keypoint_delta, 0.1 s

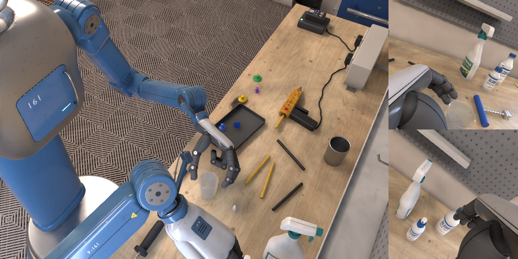R 38 898 331, 0 100 0, 85 0 -52, 136, tips 21 -15 175, 30 148 177, 6 149 178, -18 150 173, -40 147 146. L 54 1077 646, -23 57 -79, -96 0 27, 81, tips 21 -15 177, 34 -118 178, 9 -118 178, -14 -57 90, -30 -55 83. Camera 1149, 0 79 62, 100 0 0

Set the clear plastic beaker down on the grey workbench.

R500500500 L507478524482500504518500494t500511500i500490500m500489500r500500502l500499501
